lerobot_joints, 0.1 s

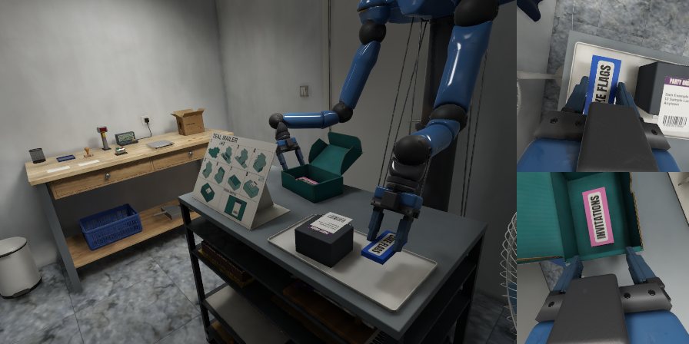R joints 17 16 79 32 -106 -104, 508 -224 84, -3 54 -84, 100 5 0, 82. L joints 22 26 68 3 -65 -6, 658 435 95, 47 13 -87, 27 -96 0, 52. Torso joints 830. Base. Camera 1144 865 500, -37 -87 -33, -90 42 -9
{"right_j1.pos": 16.6, "right_j2.pos": 16.3, "right_j3.pos": 79.2, "right_j4.pos": 31.8, "right_j5.pos": -105.6, "right_j6.pos": -103.6, "right_grip.pos": 87, "left_j1.pos": 21.7, "left_j2.pos": 26.3, "left_j3.pos": 67.6, "left_j4.pos": 3.2, "left_j5.pos": -65.2, "left_j6.pos": -6.4, "left_grip.pos": 55, "t1.pos": 829.9, "forward.pos": 0.0, "left.pos": 0.0, "turn_left.pos": 0.0}

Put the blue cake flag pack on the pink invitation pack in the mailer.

{"right_j1.pos": 16.1, "right_j2.pos": 16.2, "right_j3.pos": 77.7, "right_j4.pos": 30.7, "right_j5.pos": -104.0, "right_j6.pos": -103.9, "right_grip.pos": 87, "left_j1.pos": 17.2, "left_j2.pos": 22.2, "left_j3.pos": 78.8, "left_j4.pos": 1.8, "left_j5.pos": -72.6, "left_j6.pos": -3.9, "left_grip.pos": 53, "t1.pos": 829.0, "forward.pos": 0.0, "left.pos": 0.0, "turn_left.pos": 0.0}
